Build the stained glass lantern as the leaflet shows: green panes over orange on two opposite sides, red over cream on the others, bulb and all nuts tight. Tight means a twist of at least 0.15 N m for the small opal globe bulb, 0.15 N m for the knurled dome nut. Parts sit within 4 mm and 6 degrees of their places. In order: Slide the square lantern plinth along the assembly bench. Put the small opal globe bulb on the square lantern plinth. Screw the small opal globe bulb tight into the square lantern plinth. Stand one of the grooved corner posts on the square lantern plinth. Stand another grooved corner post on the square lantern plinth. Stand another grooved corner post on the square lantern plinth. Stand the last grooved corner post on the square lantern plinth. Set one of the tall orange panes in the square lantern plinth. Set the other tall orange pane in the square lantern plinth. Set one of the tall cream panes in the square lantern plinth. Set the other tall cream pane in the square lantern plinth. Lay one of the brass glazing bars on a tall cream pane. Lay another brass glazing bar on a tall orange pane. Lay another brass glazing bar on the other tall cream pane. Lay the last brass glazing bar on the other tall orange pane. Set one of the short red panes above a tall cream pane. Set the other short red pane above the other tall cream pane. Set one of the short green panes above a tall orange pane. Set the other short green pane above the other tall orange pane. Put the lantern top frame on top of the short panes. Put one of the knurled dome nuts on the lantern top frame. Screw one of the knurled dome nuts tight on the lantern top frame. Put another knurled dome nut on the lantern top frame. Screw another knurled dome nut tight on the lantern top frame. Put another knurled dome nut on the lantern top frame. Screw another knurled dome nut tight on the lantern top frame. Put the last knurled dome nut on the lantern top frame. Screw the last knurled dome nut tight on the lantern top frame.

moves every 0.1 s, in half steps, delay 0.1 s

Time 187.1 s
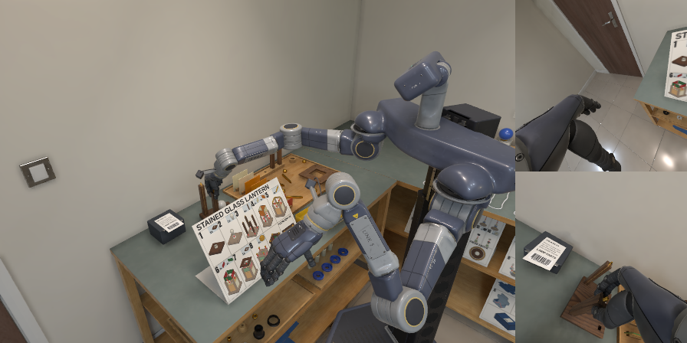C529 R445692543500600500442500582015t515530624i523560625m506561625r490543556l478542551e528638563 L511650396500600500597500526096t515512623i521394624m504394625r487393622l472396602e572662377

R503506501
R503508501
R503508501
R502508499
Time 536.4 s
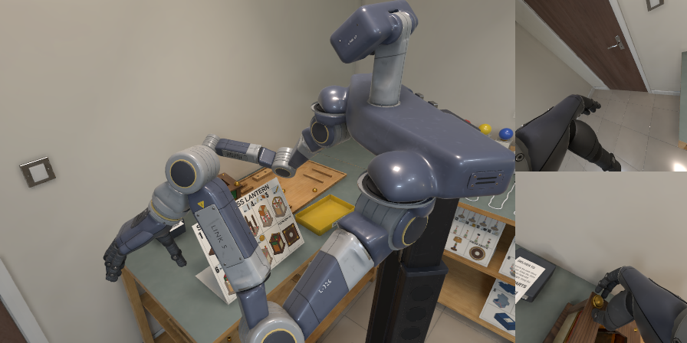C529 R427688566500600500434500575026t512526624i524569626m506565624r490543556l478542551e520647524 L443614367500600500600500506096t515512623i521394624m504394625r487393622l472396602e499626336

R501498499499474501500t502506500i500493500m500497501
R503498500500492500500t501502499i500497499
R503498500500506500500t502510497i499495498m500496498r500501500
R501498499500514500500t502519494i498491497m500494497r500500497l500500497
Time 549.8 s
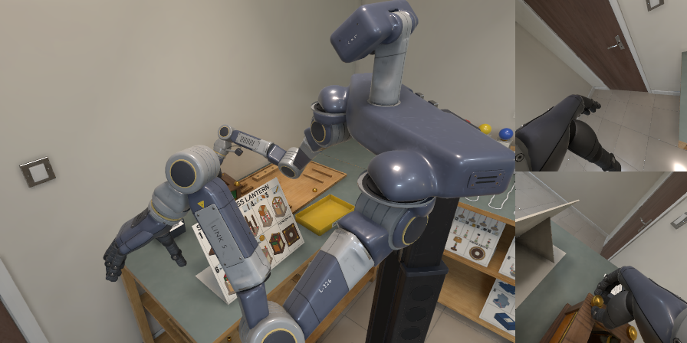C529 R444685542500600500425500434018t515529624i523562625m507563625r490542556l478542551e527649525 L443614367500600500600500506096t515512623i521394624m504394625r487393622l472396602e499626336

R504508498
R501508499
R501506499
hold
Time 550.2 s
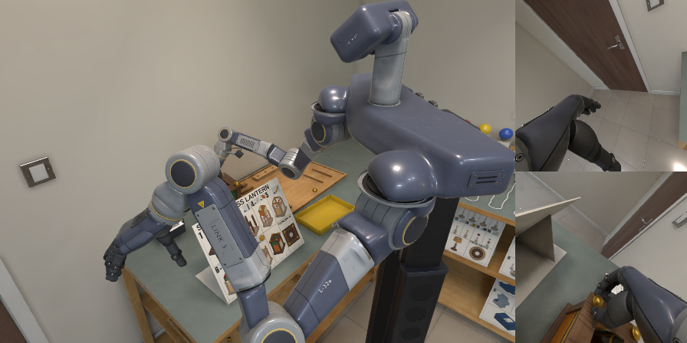C529 R445687542500600500425500434018t515529624i523562625m507563625r490542556l478542551e527649525 L443614367500600500600500506096t515512623i521394624m504394625r487393622l472396602e499626336

hold
R501500499500506500500
R501500499500514500500
R503500500500528500500
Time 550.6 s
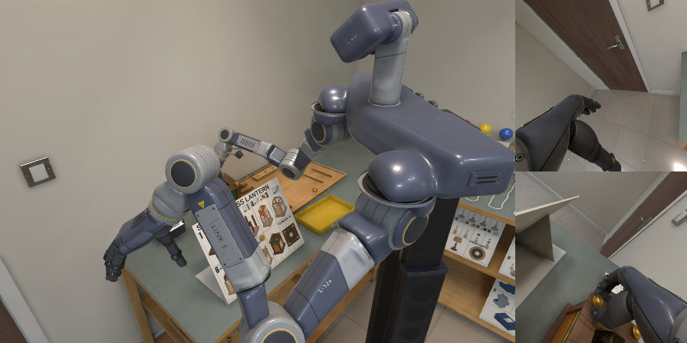C529 R445687542500600500423500437018t515529624i523562625m507562625r490542556l478542551e527650524 L443614367500600500600500506096t515512623i521394624m504394625r487393622l472396602e499626336

R503500500500542500500
R501500499500560500500
R501500499500574500500
R501500499500580500500e529536453
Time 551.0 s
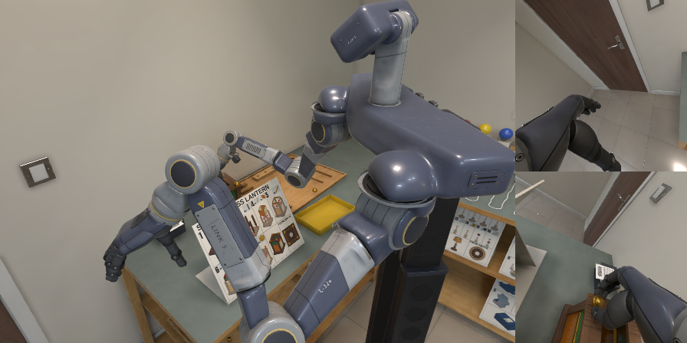C529 R445687542500600500405500469018t515529624i523562625m507563625r490542556l478542551e532655519 L443614367500600500600500506096t515512623i521394624m504394625r487393622l472396602e499626336

R501500499500582500500
R501500499500582500500
R501500499500582500500
R501500499501582499500t503510498m499495498r500501499
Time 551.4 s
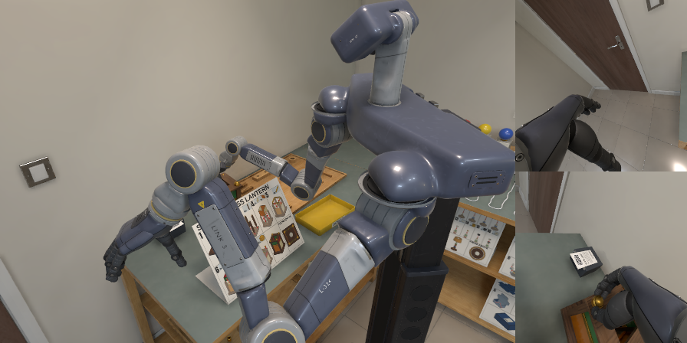C529 R445687542500600499405500531018t514529624i523562625m507563625r490542556l478542551e536662509 L443614367500600500600500506096t515512623i521394624m504394625r487393622l472396602e499626336

R501500499501582499500
R501500499501582499500
R503500500500580500500e466492501
R503500500500582500500
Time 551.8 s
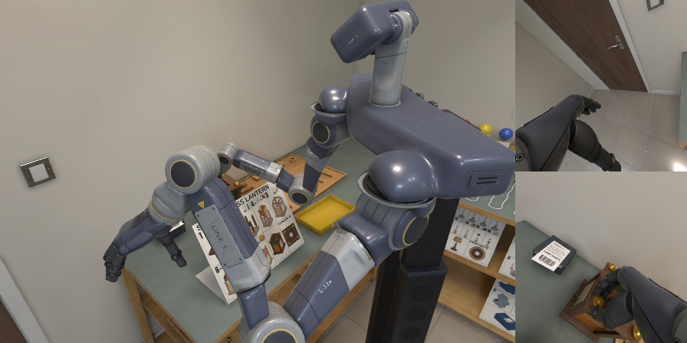C529 R445687542500600500440500580018t515529624i523562625m506562625r490543556l478542551e533664503 L443614367500600500600500506096t515512623i521394624m504394625r487393622l472396602e499626336

R501500499501586499500
R501500499501588499500
R501500499500588500500
R503500500500584500500
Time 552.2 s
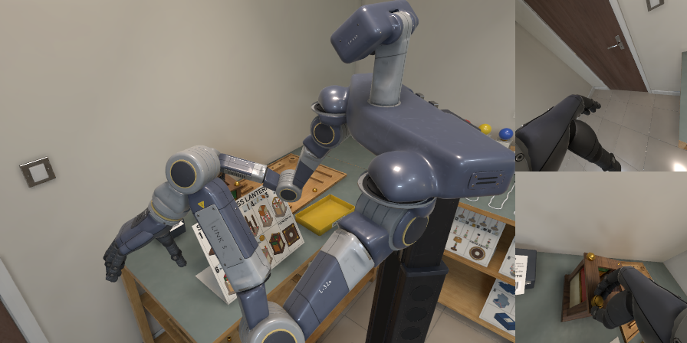C529 R445687542500600500502500600018t515529624i524562625m506562625r490543556l478542551e521660503 L443614367500600500600500506096t515512623i521394624m504394625r487393622l472396602e499626336

R503500500500576500500
R503500500499562499500
R501500499499544499500
R501500499500528500500
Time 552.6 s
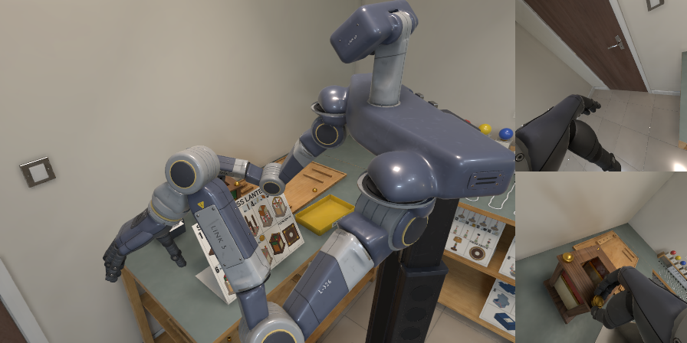C529 R445687542500600500552500586018t515529624i524562625m506562625r490543556l478542551e507652503 L443614367500600500600500506096t515512623i521394624m504394625r487393622l472396602e499626336

R503498500500514500500
R503500500500506500500
hold
hold
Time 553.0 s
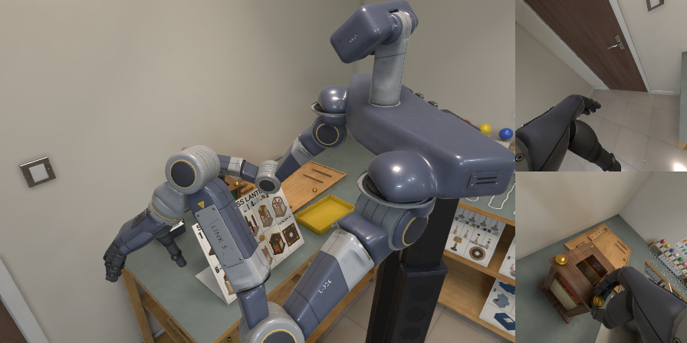C529 R445687542500600500560500580018t515529624i524562625m506562625r490543556l478542551e504649502 L443614367500600500600500506096t515512623i521394624m504394625r487393622l472396602e499626336

R503500500500496500500t501508498i499496499m500497499e503500508
R503500500500490500500t500503500i500499500m500499500e509504508
R503500500499478501500t500499500i500501500m500501500
R503500500499464501500t500498500i500502500m500502500
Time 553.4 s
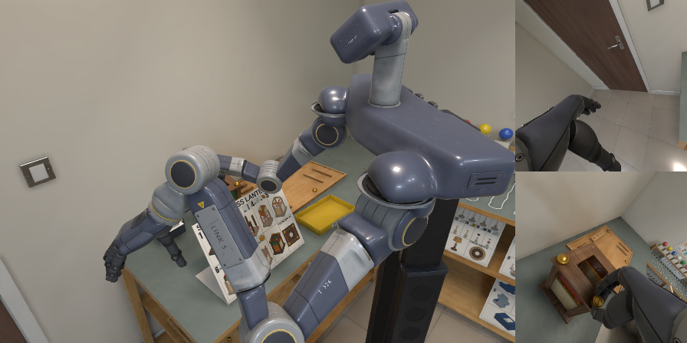C529 R445687542500600500558500582019t515529625i523562625m506562625r490543556l478542551e505650503 L443614367500600500600500506096t515512623i521394624m504394625r487393622l472396602e499626336

R503500500500440500500t500497500i500503500m500504500
R501498501500418500500t500497500i500503500
R503498500500406500500i500503500m500503500r500500501
R501498499500402500500t500499500i500503500r500499502l500499501
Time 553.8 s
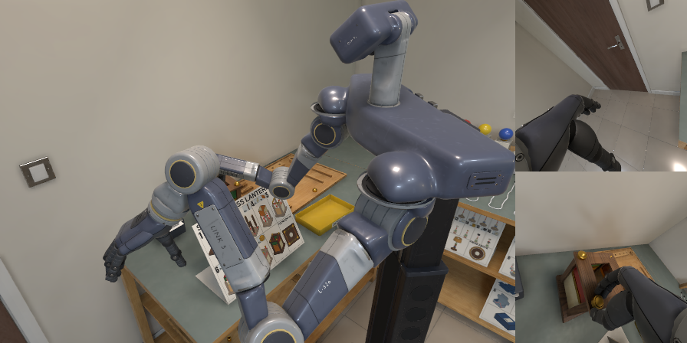C529 R445687543500600499517501599025t515526625i524566626m506566625r490543556l478542551e516657504 L442614367500600500600500506096t515512623i521394624m504394625r487393622l472396602e499626336

R501498499501398501500r500498506l501498505
R501500499500396503500m500501500r500499504l500498504e566520500
R503500500499398501500r500497504l501499506
R503498500500398500500t500501500r500498504
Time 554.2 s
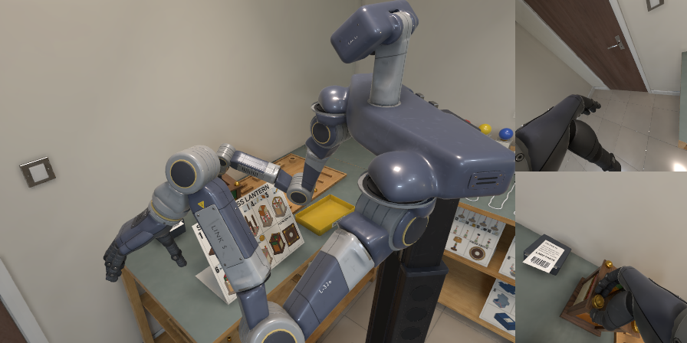C529 R445687542500600499444501583028t515525625i524568626m506568625r490541560l478540555e532663503 L443614367500600500600500506096t515512623i521394624m504394625r487393622l472396602e499626336

R503498500500400500500l501499504
R501500501499402501500l500500502
R501500501499404501500r500501501l500500501
R503498500499408501500r500501501e487464563
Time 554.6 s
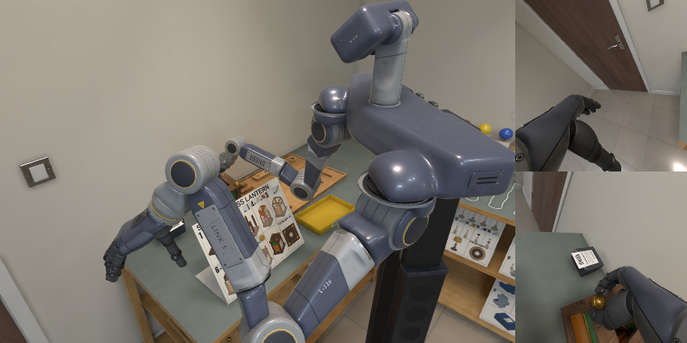C529 R444688542501600500401501512028t515525625i524568626m506568625r490539564l479539559e536662509 L443614367500600500600500506096t515512623i521394624m504394625r487393622l472396602e499626336

R503498500499410501500r500501501
R504498501497412500500
R503498500499414499500r500500501
R501496499500416500500
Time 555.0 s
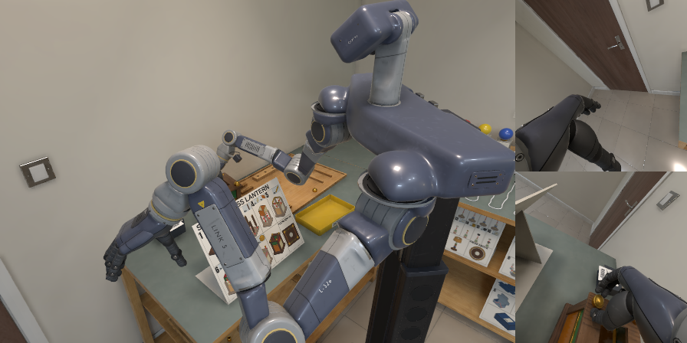C529 R445688542500600500415501447028t515526625i524568626m506568625r490540565l478539560e531654521 L443614367500600500600500506096t515512623i521394624m504394625r487393622l472396602e499626336

R503496497499418501500
R503496497500422500500
R501496499500434500500
R501496499500450500500t500505500i500495500m501496500
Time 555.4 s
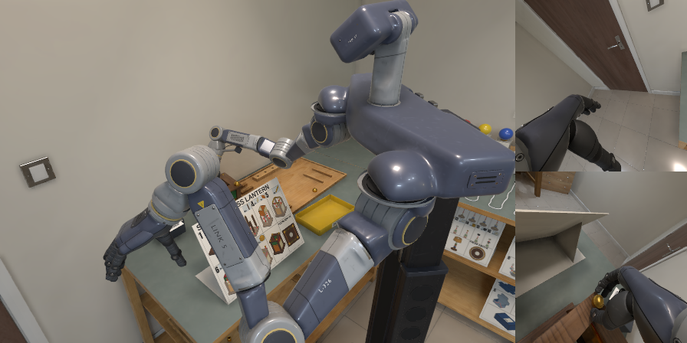C529 R444687542500600500461500408028t515526625i524568626m506568625r490540566l479539560e519640529 L443614367500600500600500506096t515512623i521394624m504394625r487393622l472396602e499626336

R504498498500468500500t500506500i500494500
R504498498500482500500i500494500m500496500
Rt500503499i500499499m499500500
R503498497500502500500t500507498i499498499m500499499r500501498l500500499
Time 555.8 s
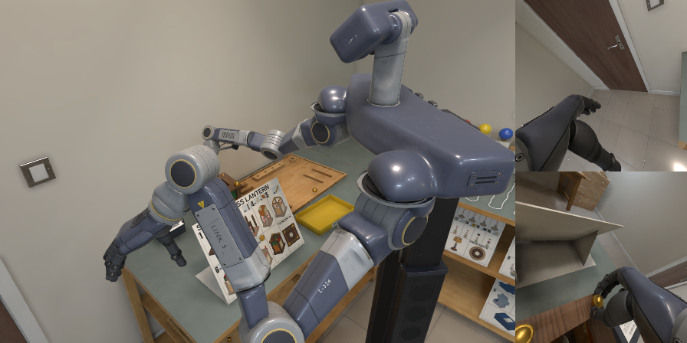C529 R445687542500600500482500402020t515529625i524564626m506564625r490540566l479539560e510632530 L443614367500600500600500506096t515512623i521394624m504394625r487393622l472396602e499626336

Rt501511496i499496498m500497498r500500497l501500497
Rt501511497
Rt501511497i499494499m500495499r500500497l501501497
Rm500496499r500500497
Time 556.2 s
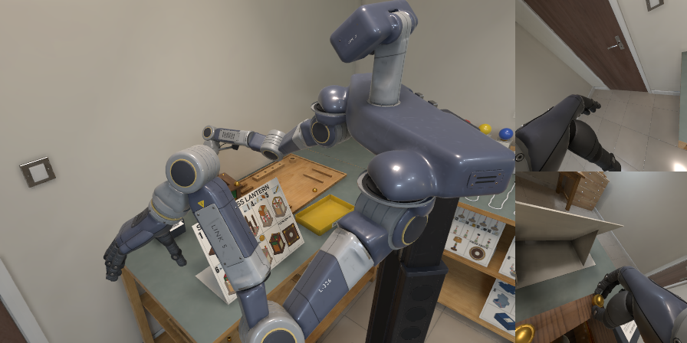C529 R445688543500600500480500402018t515530624i523564625m506564624r490540563l479539557e510632530 L443614367500600500600500506096t515512623i521394624m504394625r487393622l472396602e499626336

R501496496500502500500l500500498
R503498497500512500500r500500497l500500498
R503498497501524501500l500500498
R503498497501542501500
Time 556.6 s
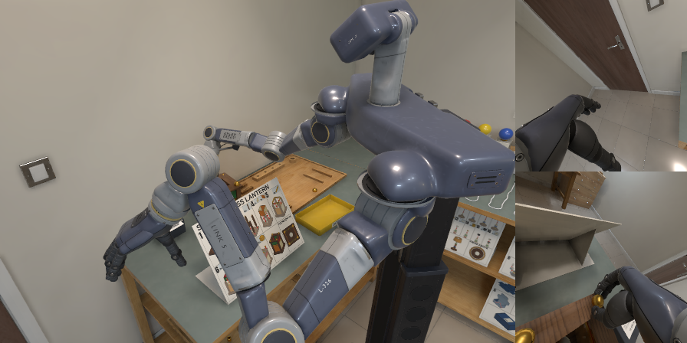C529 R445688542500600500474500403018t515530624i523563626m506564625r490540560l479540554e511633530 L443614367500600500600500506096t515512623i521394624m504394625r487393622l472396602e499626336

R501498499500556500500r500501498l500501498
R501498499500564500500e555550486
R501498499500568500500
R501498499500570500500t502511497r500501499l500501499
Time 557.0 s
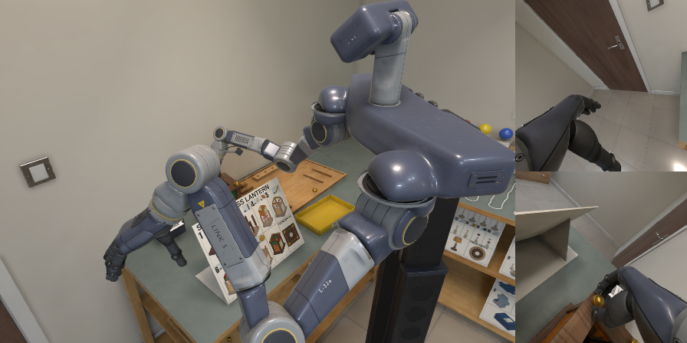C529 R445687543500600500436500423018t514530624i523563626m506564625r490541558l478541552e522644528 L443614367500600500600500506096t515512623i521394624m504394625r487393622l472396602e499626336

R501498499500570500500
R501498499500572500500
R501498499500574500500r499501499
R501498499500574500500
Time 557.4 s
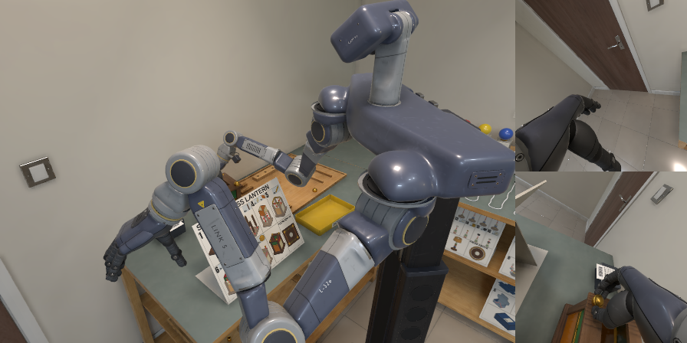C529 R445688542500600500405500468018t515530624i523563626m506563625r490542557l478542551e532655520 L443614367500600500600500506096t515512623i521394624m504394625r487393622l472396602e499626336

R501498499500576500500
R501498499501578499500
R501498499501580499500
R501498499500582500500
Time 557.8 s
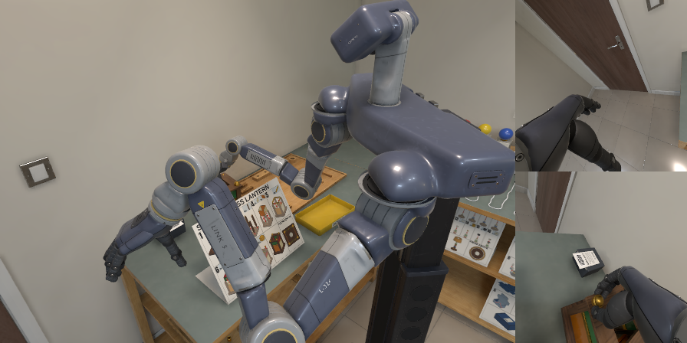C529 R445687542501600500403501526018t515530624i523563626m506564625r490542556l478542551e537662510 L443614367500600500600500506096t515512623i521394624m504394625r487393622l472396602e499626336

R501498499500584500500e487506482
R500498500501586499500
R500498500501586499500
R503498500501588499500
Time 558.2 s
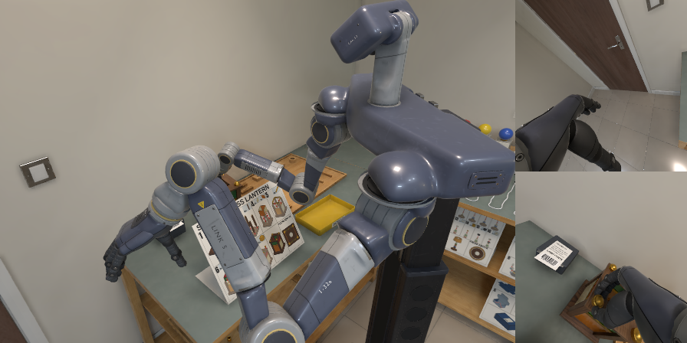C529 R445687542500600499438500578018t515530624i523563626m506563625r490542556l478542551e534664504 L443614367500600500600500506096t515512623i521394624m504394625r487393622l472396602e499626336

R501498501501590499500
R501498501500588500500
R503498500499586499500t503512497r500501499
R503498500500584497500e425458509
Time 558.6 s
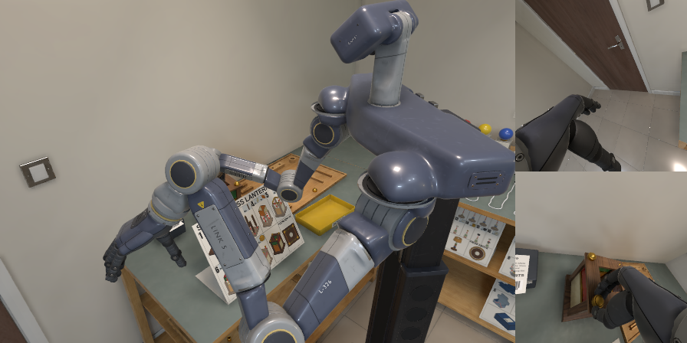C529 R445688542499600500499500600018t514530624i523563626m506564625r490542556l478542551e522660504 L443614367500600500600500506096t515512623i521394624m504394625r487393622l472396602e499626336

R503498500500578497500
R503498500499564499500
R503498500499548499500
R503498500499530499500
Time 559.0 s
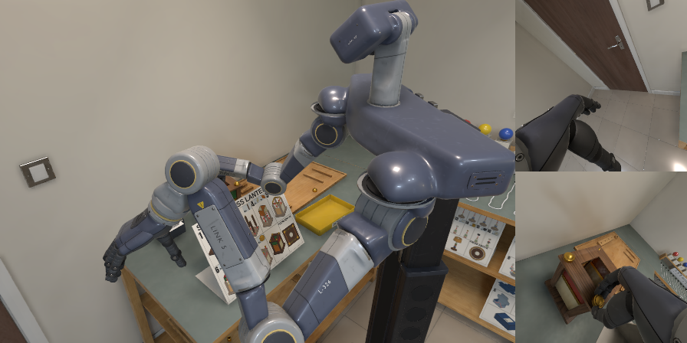C529 R444688542499600500550500587018t515530624i523563626m506564625r490543556l478542551e508652504 L442614367500600500600500506096t515512623i521394624m504394625r487393622l472396602e499626336

R503498500499518499500
hold
hold
hold
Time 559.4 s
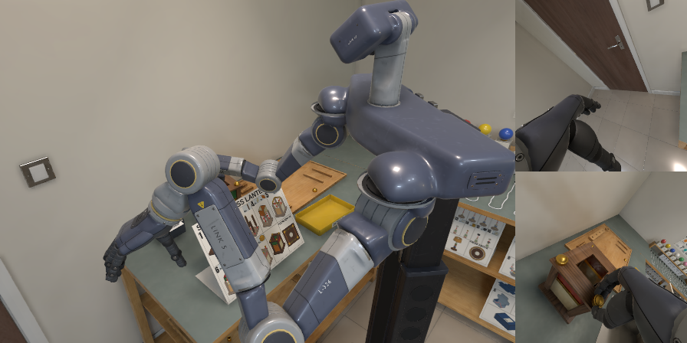C529 R445688542500600500560500580018t515530624i523563626m506564625r490543556l478542551e504649503 L443614367500600500600500506096t515512623i521394624m504394625r487393622l472396602e499626336

hold
hold
R504498501
Rt504511497i500495498
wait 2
R503498500500498500500t501506499i499498500m500498500
R503498500500492500500t499500500i499500500m500500501
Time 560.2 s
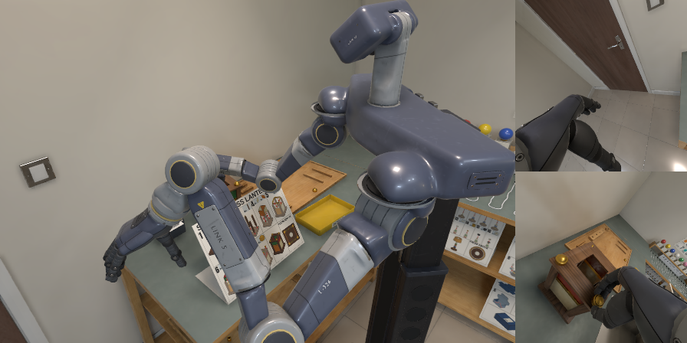C529 R445688543500600500560500580018t516530624i524563625m506563625r490543556l478542551e504649504 L443614367500600500600500506096t515512623i521394624m504394625r487393622l472396602e499626336

R503498500500478500500t499498500i499501500m500502500
R503498500500464500500t500497500i500503500m500503500
R503498500500440500500i500504500m500504499
R503500500500420500500t500498500i500503500m500502500
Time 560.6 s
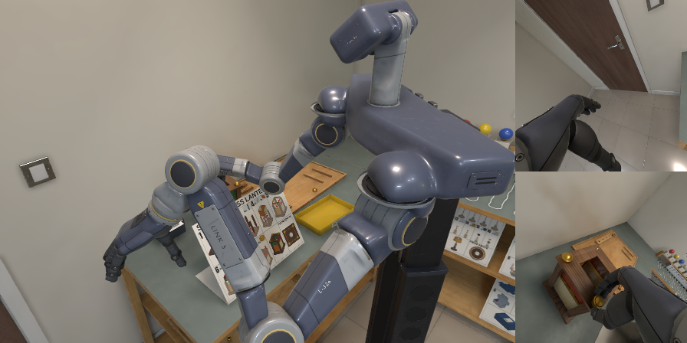C529 R445687543500600500546500589023t515527625i523564625m506565625r490543556l478542551e508652504 L443614367500600500600500506096t515512623i521394624m504394625r487393622l472396602e499626336

R504500498499406501500
R503500500499400501500e581534502
R501498499500398500500i500501500r500499501l500500501
R501498499500396500500r500498504l501498502
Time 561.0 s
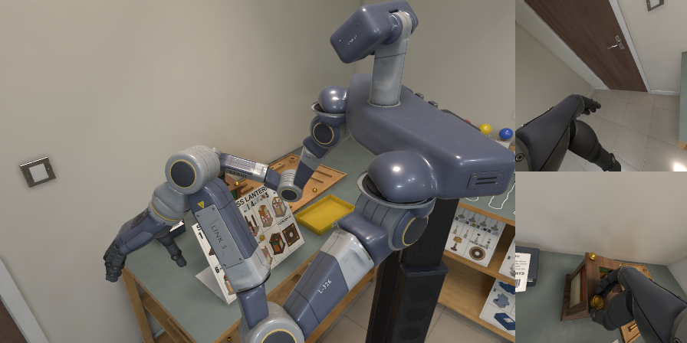C529 R445688543500600499480501598027t515525625i523567625m506567625r490543556l478542551e525661504 L443614367500600500600500506096t515512623i521394624m504394625r487393622l472396602e499626336

R501500499500394500500m500501500l500499503
R501500499500396503500r500499507l501498505
R503500500500400503500e522492532
R503500500499402501500l500500503
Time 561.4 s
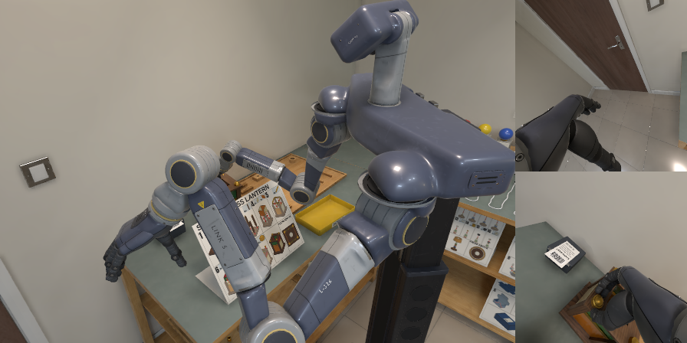C529 R445687542501600500416501554028t515525625i523568625m506568625r490541560l478540555e536664505 L443614367500600500600500506096t515512623i521394624m504394625r487393622l472396602e499626336

R501498501497406500500r500500502l500500502
R501498501497408500500r500500502l500500502
R503498500499410501500
R504498498499414501500
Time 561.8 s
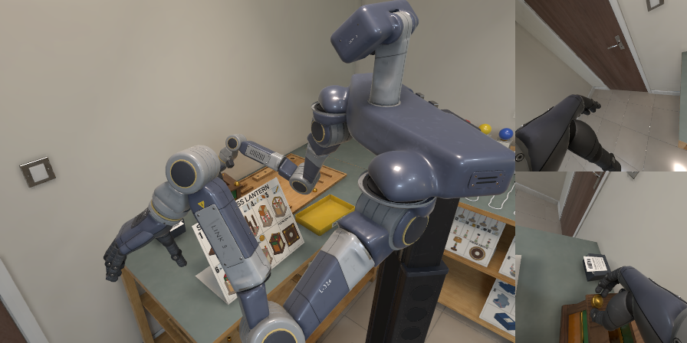C529 R445687543501600501400501494028t515525625i523568625m506568625r490541564l478540558e535658516 L443614367500600500600500506096t515512623i521394624m504394625r487393622l472396602e499626336

R503498497499416499500l501499501
R501498499499416499500
R501496499499418501500
R501496499499422501500
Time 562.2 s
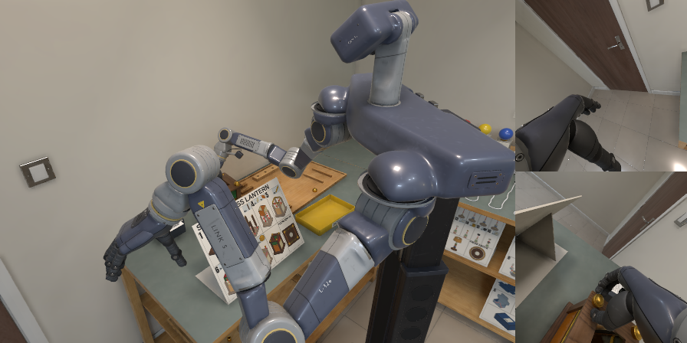C529 R445688543501600500431501428028t515525625i523568625m506568625r490541566l479539560e526647527 L443614367500600500600500506096t515512623i521394624m504394625r487393622l472396602e499626336

R501496499500436500500
R503496497500450500500t500505500i500496500m500496500
R504498498500466500500t500506500i500495500
R504498498501482501500i500495500m500496500
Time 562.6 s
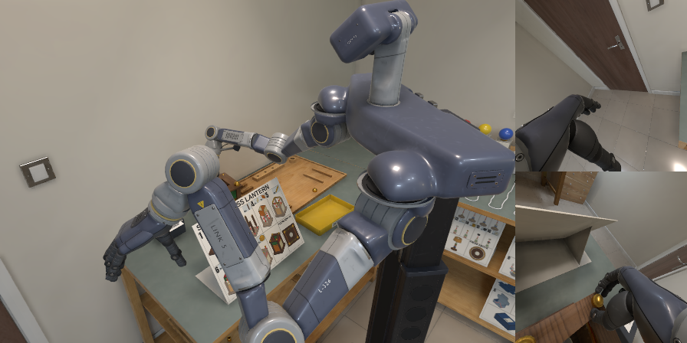C529 R445688543500600500473500404026t515526625i523567625m506568625r490541566l479539560e513634530 L442614367500600500600500506096t515512623i521394624m504394625r487393622l472396602e499626336

Ri500499500m500499500
R503498497500502500500t500506498i500498499m500498499r500500499l500501499
Rt501510496i500496498m500497498r500500497l501500497
R501498499500502500500t501511496i499495498m500496498l501500497
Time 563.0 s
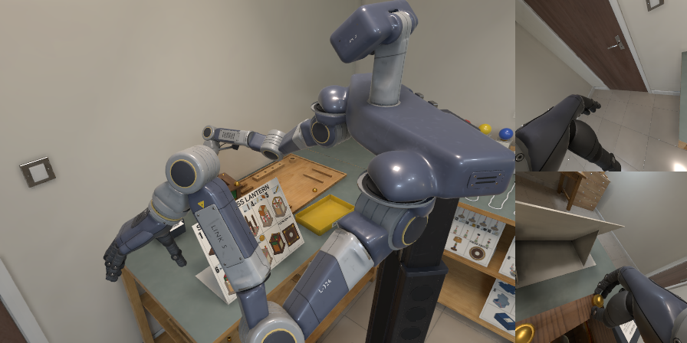C529 R445687543500600500481500402021t515529625i523565626m506565625r490541566l479539560e511632530 L443614367500600500600500506096t515512623i521394624m504394625r487393622l472396602e499626336

Rt501511497i499494498m500495498r500500497l501500497
Rt501510498i499494499m500495499r500500497l501500497
hold
Rr500500497l500500498
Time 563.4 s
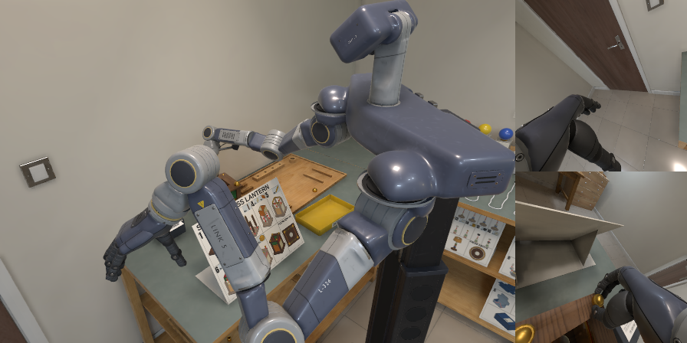C529 R445688543500600500480500402018t515531624i524564625m506564624r490540562l479539556e510632530 L443614367500600500600500506096t515512623i521394624m504394625r487393622l472396602e499626336

R503496497
Rr500501497l500500498
hold
hold
R501496496500512500500r500501498l500501499
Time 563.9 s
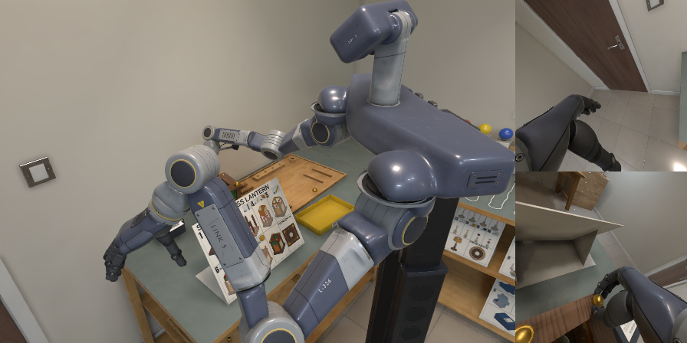C529 R445688543500600500480500402018t515530624i524564625m506564625r490541558l479539553e511632530 L443614367500600500600500506096t515512623i521394624m504394625r487393622l472396602e499626336

R501496496500526500500
R503496497500542500500e544538500
R503498497500556500500t501511497r499501499l500501499
R503498497501562501500
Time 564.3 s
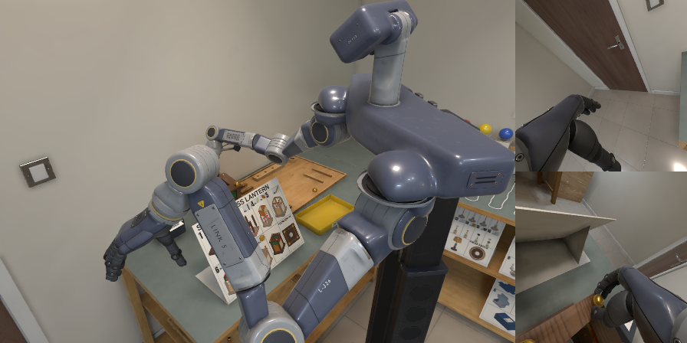C529 R445687543500600500467500406018t515530624i524563625m506563625r490542556l479540552e516638530 L443614367500600500600500506096t515512623i521394624m504394625r487393622l472396602e499626336

R503496497501566501500
R501496496500570500500
R500498497500572500500
R501496499500572500500
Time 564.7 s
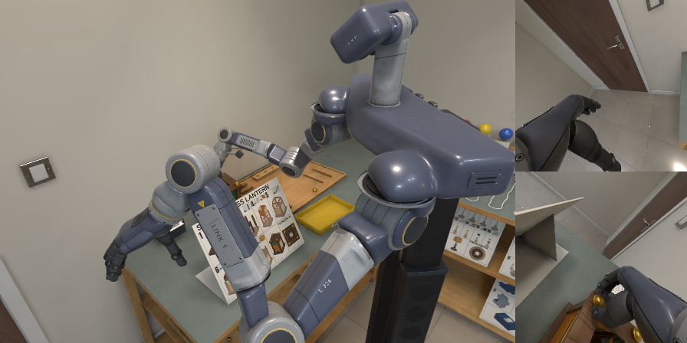C529 R445687542500600500422500437018t514530624i524563625m506563625r490542556l478541551e529650525 L443614367500600500600500506096t515512623i521394624m504394625r487393622l472396602e499626336

R501496499500572500500
R500498497500572500500
R501498499500574500500e520526458
R501496499500576500500
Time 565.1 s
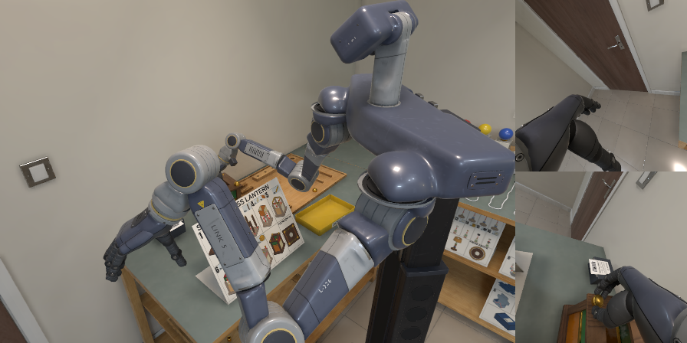C529 R445688542500600499401500488018t514530624i524563625m506563625r490542556l478541551e535659515 L443614367500600500600500506096t515512623i521394624m504394625r487393622l472396602e499626336

R501498499501580499500t503511497r500501500l500501500
R501498499501582499500
R501498499503584500500
R501498499501588499500
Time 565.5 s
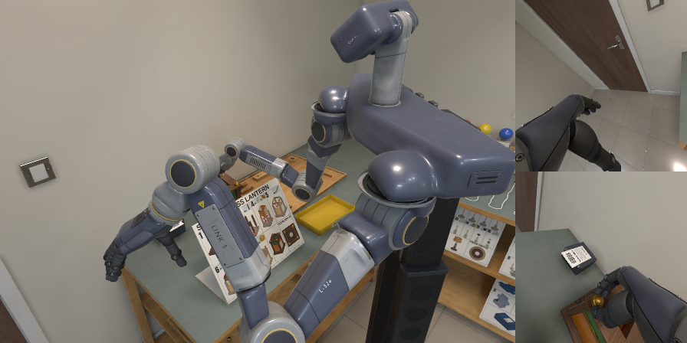C529 R445688542500600499411501546018t515530624i524563625m506563625r490543556l478542551e537663507 L443614367500600500600500506096t515512623i521394624m504394625r487393622l472396602e499626336

R501498499501590499500
R500498500501590499500e448484508
R500498500501590499500
R501498501501588499500
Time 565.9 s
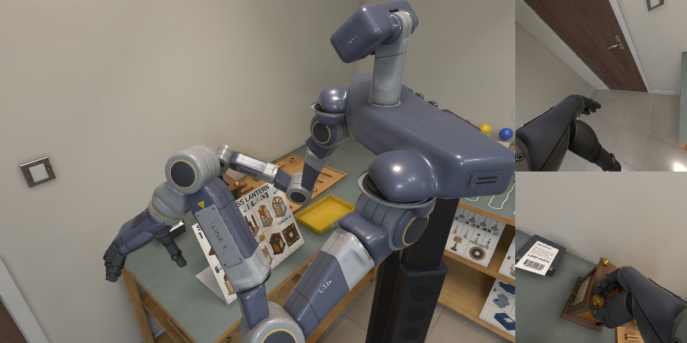C529 R445688542499600499459500591018t515530624i524563625m506563625r490543556l478542551e530662504 L443614367500600500600500506096t515512623i521394624m504394625r487393622l472396602e499626336

R503498500500586497500
R503496500500584497500
R503496500500578497500
R503496500500564500500
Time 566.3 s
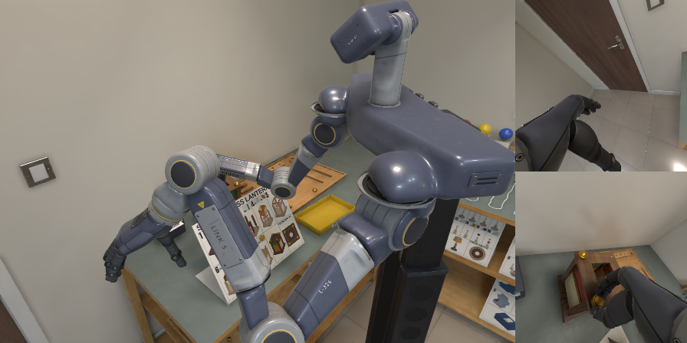C529 R445688542499600500523500597018t515530624i524563625m506563625r490543556l478542551e515656504 L442614367500600500600500506096t515512623i521394624m504394625r487393622l472396602e499626336

R503496500500548500500
R503496500500530497500
R503496500499516499500
R503496500499508499500
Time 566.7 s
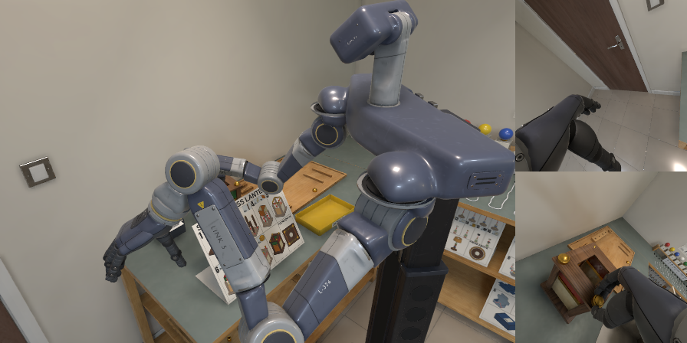C529 R445688542499600500557500582018t515530624i524563625m506563625r490543556l478542551e505650503 L443614367500600500600500506096t515512623i521394624m504394625r487393622l472396602e499626336

hold
hold
R503496500500496500500t502509498i499496499m500498499
R503498500500490500500t501503500i500499500m500499500
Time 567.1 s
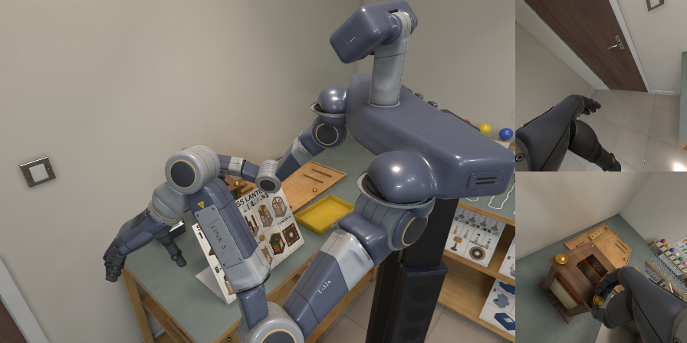C529 R445688542500600500560500580018t515530624i524563625m506563625r490543556l478542551e504649503 L443614367500600500600500506096t515512623i521394624m504394625r487393622l472396602e499626336

R503498500500478500500t500499500i500501500m500501500e517508508
R503498500500464500500t500498500i500502500m500502500
R503498500500442500500t500497500i500503500m500503500
R503500500500420500500i500503500m500503500
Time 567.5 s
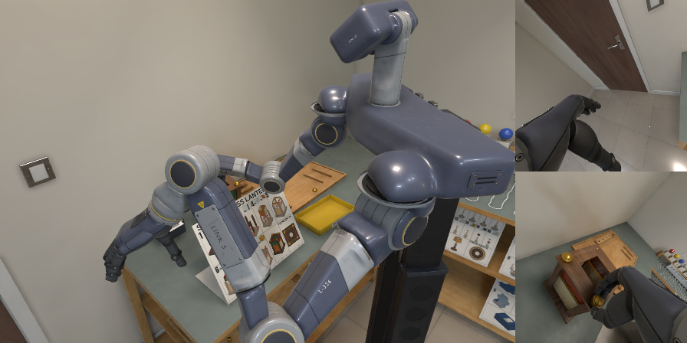C529 R445687543500600500546500589022t515528625i524564625m506565625r490543556l478542551e508651505 L443614367500600500600500506096t515512623i521394624m504394625r487393622l472396602e499626336

R503500500500406500500t500498500
R503500497500400500500
R503498497500396500500i500501500e575530500
R501498499499396501500r500498502l501499502
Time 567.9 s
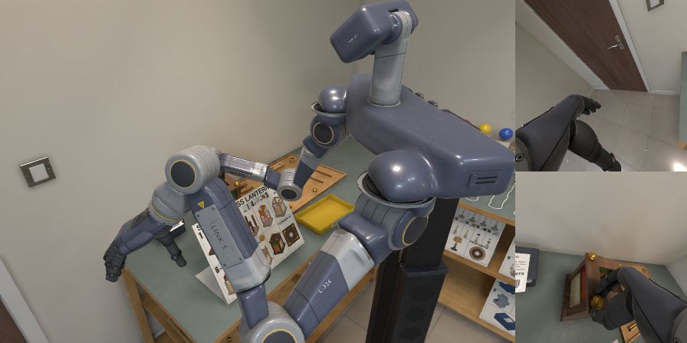C529 R445687543501600500480500598027t515525625i524567625m506567625r490543556l478542551e525660504 L443614367500600500600500506096t515512623i521394624m504394625r487393622l472396602e499626336

R501500499499396501500r500497504l501498503
R503500500499396501500m500501500r500498507l501498506
R503500500499400501500l500500504e523490531
R501500501499402501500r500500503l500500502
